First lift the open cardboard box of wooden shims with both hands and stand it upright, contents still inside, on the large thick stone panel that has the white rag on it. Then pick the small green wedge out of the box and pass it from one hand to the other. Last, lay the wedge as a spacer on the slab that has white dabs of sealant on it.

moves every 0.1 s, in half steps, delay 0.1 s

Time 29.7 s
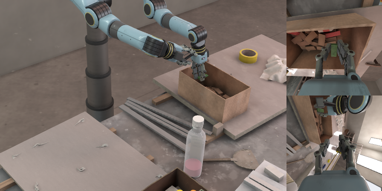C535 R557727645570548553538412529030e459694669 L577774685514599500450507586019e521719749

R421508494542502491500 L450400466468530536500
R417508493542500491500 L429408451454540545500
R418502489542500491500 L412414443450544547500
R417500488543500489500 L404418441450544544500
R416496485543500486500 L398420441448542540500
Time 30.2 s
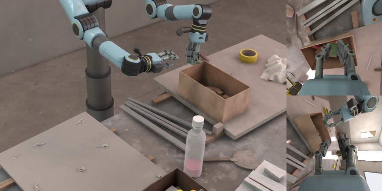C535 R537730643573521565532405495030e445706667 L562750675482594472470522593019e525719751

R418492486544500485500 L397418443448538537500
R425482487547500482500 L397416448449536536500
R435474490549500478500 L399412452448536535500
R462466499548500477500 L404408459445536532500
R488462511542500478500 L412408465446534530500
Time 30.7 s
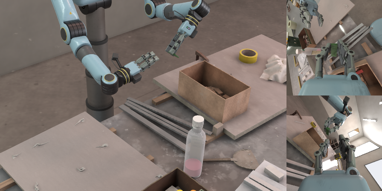C535 R517726639574484566518411458030e433712666 L537729661443565450488555583019e523719749

R512466520527500486500 L427416475451530527500
R522476524511500493500 L446430486461522522500
R516488516503500497500 L470458493476512514500
L488482498
hold
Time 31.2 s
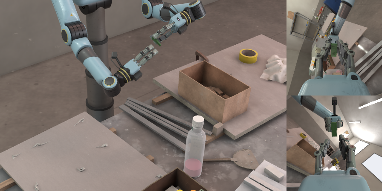C535 R518720643571463560509420441030e434716671 L520711656421532447491579560019e519718746

R502498501
R502496504
R511488515501496496500
R519480524501492493500
R525478526502492494500
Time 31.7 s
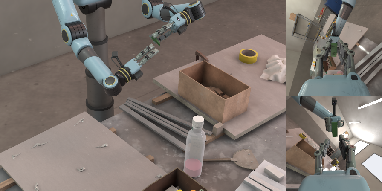C535 R519719644570462561509420440030e435716671 L520711656421531447491580560019e519718746

R522482524
R517488520
R511490515
R506494508
hold
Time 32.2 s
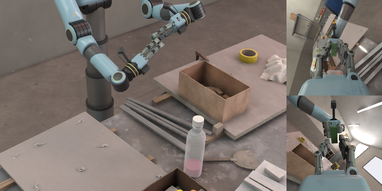C535 R524715649567460563509421440030e438716674 L520711656421531447491580560019e519718746

hold
R500498500
R500498500498500499480
hold
hold
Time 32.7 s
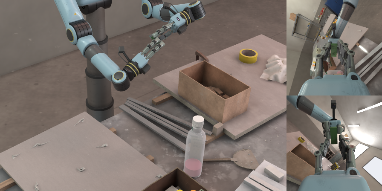C535 R525715650567460563508420440025e439716674 L520711656421531447491580560019e519718746

hold
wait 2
R499500502500500500500
hold
hold
L500498500500500500511
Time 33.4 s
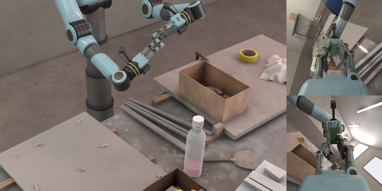C535 R525715650567460563509421440018e439716674 L520711656421531447491580560019e519718746

hold
hold
L499500502
L503498505
L512494510
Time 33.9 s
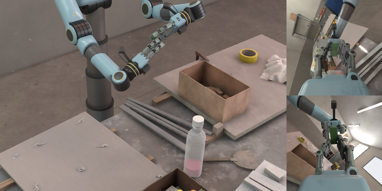C535 R524715650567460563508420440018e439716674 L520711656421531447491580560030e519718746

L524490518
L535486524
R491502492499500502500 L547484537
R471510476 L560482550
R453528463490498518500 L566484565
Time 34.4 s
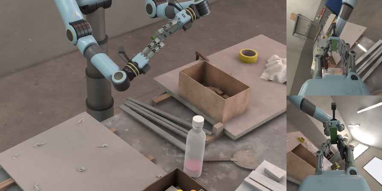C535 R524715649567460563509420440018e438716673 L527708661421531447491580560030e526718750

R445552460476496545500 L564488574
R435572459463494563500 L554494573
R423584454462496565500 L541498563
R415590452466500560500 L528498541
R412592450470502555500 L513498519
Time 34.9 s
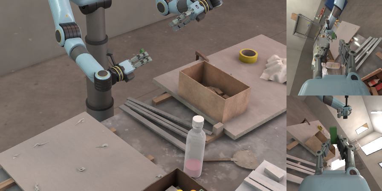C535 R509729639572501569541419459018e427715666 L542705678421531447491580560030e539719763

R409588450471502551500 L502500504
R409586450470502548500
R409584450469504547500
R409584450470504545500
R407584449470506545500
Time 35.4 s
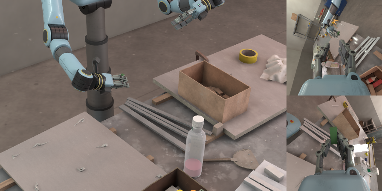C535 R486752626562550560574437476018e414715662 L544705680421531447491580560030e540719765

R407584449469506547500
R407582446466508550500
R407582446462508552500
R410580446458510554500
R413578448454512558500
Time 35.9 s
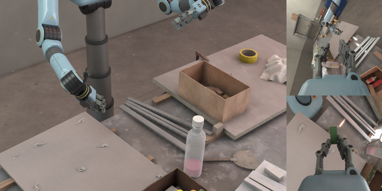C535 R462773612536585537593467485018e408716662 L544705680421531447491580560030e540719765

R432568456456510552500
R459556474465506539500
R483538489479504522500
R497518497491502511500
R502504501
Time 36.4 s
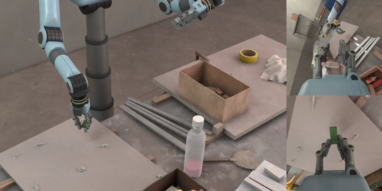C535 R447789602502600506598499482018e409721668 L544705680421531447491580560030e540719765

hold
hold
R502500501
R502504501
R502522501498502499500
R500544500497504497500
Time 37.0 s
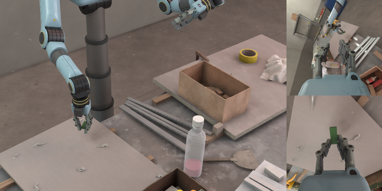C535 R447790602500600506598501482018e410721669 L544705680421531447491580560030e540719765

R499556502
R499552502497502497500
R500538503
R500524503
R500514500
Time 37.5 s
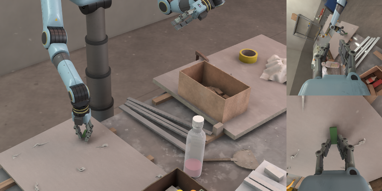C535 R447802602502600504598499480018e413720668 L544705680421531447491580560030e540719765

R500512500
hold
hold
R499506502499500502500
hold
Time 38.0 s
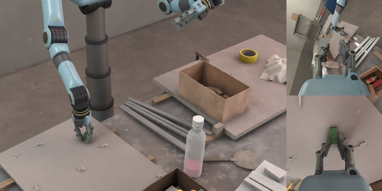C535 R447804602503600504598498480018e414720667 L544705680421531447491580560030e540719765

hold
R499506502499500502517
hold
hold
R497504500500500500500
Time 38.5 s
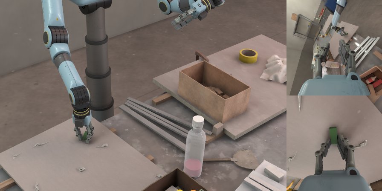C535 R448805602502600503598499480028e414720668 L544705680421531447491580560030e540719765

R499502502
R497492500
R497478500
R497456500
R496438505
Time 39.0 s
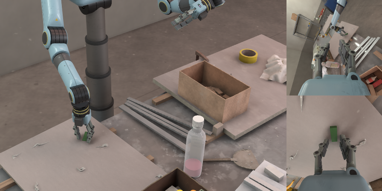C535 R447802602502600503598499480035e413720668 L544705680421531447491580560030e540719765

R491416508
R486400514
R483404514
R486424514
R492456509
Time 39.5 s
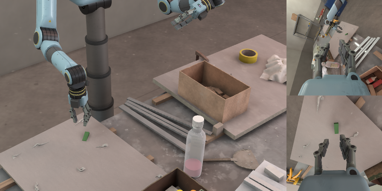C535 R444780605502600502598499480035e403723671 L544705680421531447491580560030e540719765

hold
hold
hold
R500498500
hold
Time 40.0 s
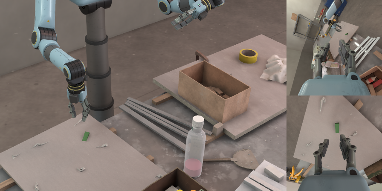C535 R444777606502600503598499480035e400723671 L544705680421531447491580560030e540719765

hold
hold
hold
hold
hold
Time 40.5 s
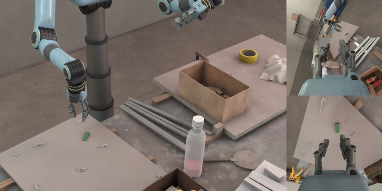C535 R444776605502600503598499480035e400723671 L544705680421531447491580560030e540719765

done
